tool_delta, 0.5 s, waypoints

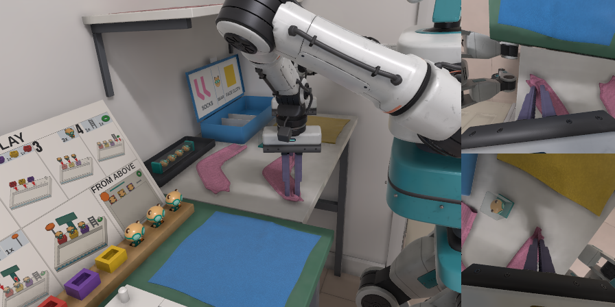R 162 444 1001, -2 100 -9, 98 0 -18, 4. L 119 444 765, 2 100 8, -98 0 17, 13. Base. Camera 459, -3 40 92, 100 8 0

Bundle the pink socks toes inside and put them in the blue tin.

R498497471503501501502 L497504471497499501494 B500500500
